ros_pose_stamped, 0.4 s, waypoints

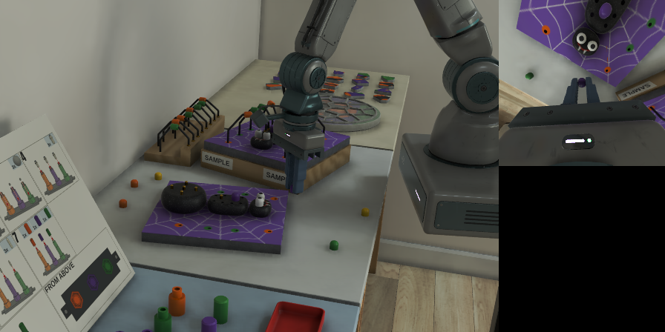R 416 142 875, 0 0 -100, 55 -83 0, 15. Base. Camera 465 1450 1419, 3 -93 -36, -100 -5 5
pose: {position: {x: 0.4155, y: 0.1423, z: 0.8746}, orientation: {x: -0.958, y: -0.288, z: 0.000, w: 0.000}}
gripper: {position: 0.0146}
base: {forward: 0.0000, left: 0.0000, turn_left: 0.000}

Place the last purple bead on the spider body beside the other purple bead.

pose: {position: {x: 0.5262, y: 0.1589, z: 0.8973}, orientation: {x: -0.957, y: -0.291, z: -0.002, w: 0.000}}
gripper: {position: 0.0000}
